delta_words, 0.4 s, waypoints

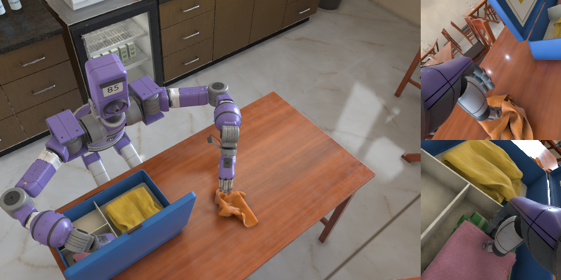R -367 1451 629, -13 99 -9, 79 16 60, 17, tips 15 31 124, 21 63 125, 4 63 126, -13 62 121. L 96 1343 883, 0 100 -8, 5 8 100, 40, tips 15 -19 124, 21 -74 125, 4 -75 125, -13 -75 122. Base. Camera 1486, 3 77 64, 100 -3 0

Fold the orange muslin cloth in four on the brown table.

R right 1 up 2 tipaway 0t500500500i500499500m500500500r500500500 L right 0t500500500i500500500m500500500r500500500 B500500500
